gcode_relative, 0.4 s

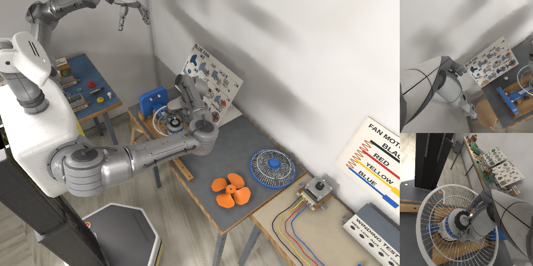R 545 96 935, 1 1 -100, -85 52 -1, 36, tips 13 15 134, 16 87 135, 7 47 75, -11 44 67. L 530 385 1314, 0 0 -100, -100 0 0, 104, tips 9 10 133, 25 -112 135, 7 -113 135, -11 -113 131. Base. Camera 121 -718 1959, 36 52 -77, 83 -56 1

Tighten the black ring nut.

T1 G91 G1 X-0.1 Y0.8 Z0.8 A0.0 B0.0 C16.3 S14.9
T1 M100 (thumb) 0.8 6.8 -0.9
T1 M100 (index) 1.0 -10.9 -1.0
T1 M100 (middle) 0.0 -0.3 -3.5
T1 M100 (ring) 0.0 -0.1 -3.3
T2 G91 G1 X-0.5 Y0.4 Z0.0
